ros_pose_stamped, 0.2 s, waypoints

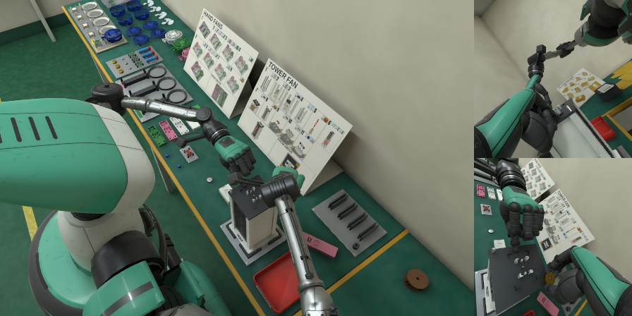R 429 -90 248, 0 1 -100, 77 64 1, 14, tips 12 28 124, 26 57 126, 7 58 125, -10 42 57, -22 41 51. L 379 0 239, 1 -71 -70, 2 70 -71, 0, tips 21 -44 80, 17 -51 125, 6 -43 75, -10 -40 66, -22 -39 60. Base. Camera 117 -419 985, 31 53 -79, 83 -55 -4
right_pose: {position: {x: 0.4293, y: -0.0901, z: 0.2479}, orientation: {x: -0.427, y: -0.904, z: -0.006, w: 0.002}}
right_gripper: {position: 0.0140}
right_thumb: {thumb_x: 0.0124, thumb_y: 0.0284, thumb_z: 0.1241}
right_index: {index_x: 0.0259, index_y: 0.0572, index_z: 0.1260}
right_middle: {middle_x: 0.0070, middle_y: 0.0575, middle_z: 0.1252}
right_ring: {ring_x: -0.0096, ring_y: 0.0418, ring_z: 0.0567}
right_little: {little_x: -0.0217, little_y: 0.0413, little_z: 0.0514}
left_pose: {position: {x: 0.3786, y: 0.0003, z: 0.2393}, orientation: {x: 0.007, y: 0.923, z: -0.385, w: 0.007}}
left_gripper: {position: 0.0000}
left_thumb: {thumb_x: 0.0214, thumb_y: -0.0443, thumb_z: 0.0804}
left_index: {index_x: 0.0167, index_y: -0.0505, index_z: 0.1253}
left_middle: {middle_x: 0.0061, middle_y: -0.0434, middle_z: 0.0747}
left_ring: {ring_x: -0.0097, ring_y: -0.0404, ring_z: 0.0662}
left_little: {little_x: -0.0220, little_y: -0.0389, little_z: 0.0599}
base: {forward: 0.0000, left: 0.0000, turn_left: 0.000}

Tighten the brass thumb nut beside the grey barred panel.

right_pose: {position: {x: 0.4294, y: -0.0910, z: 0.2456}, orientation: {x: -0.497, y: -0.868, z: -0.004, w: 0.003}}
right_gripper: {position: 0.0002}
right_thumb: {thumb_x: 0.0208, thumb_y: 0.0583, thumb_z: 0.1127}
right_index: {index_x: 0.0204, index_y: 0.0400, index_z: 0.1184}
right_middle: {middle_x: 0.0049, middle_y: 0.0454, middle_z: 0.1184}
right_ring: {ring_x: -0.0102, ring_y: 0.0423, ring_z: 0.0561}
right_little: {little_x: -0.0216, little_y: 0.0418, little_z: 0.0508}
left_pose: {position: {x: 0.3796, y: -0.0021, z: 0.2340}, orientation: {x: 0.004, y: 0.924, z: -0.382, w: 0.005}}
left_thumb: {thumb_x: 0.0215, thumb_y: -0.0441, thumb_z: 0.0802}
left_index: {index_x: 0.0159, index_y: -0.0527, index_z: 0.1249}
left_middle: {middle_x: 0.0062, middle_y: -0.0431, middle_z: 0.0754}
left_ring: {ring_x: -0.0095, ring_y: -0.0399, ring_z: 0.0667}
left_little: {little_x: -0.0218, little_y: -0.0380, little_z: 0.0601}
base: {forward: 0.0003, left: -0.0007, turn_left: 0.000}
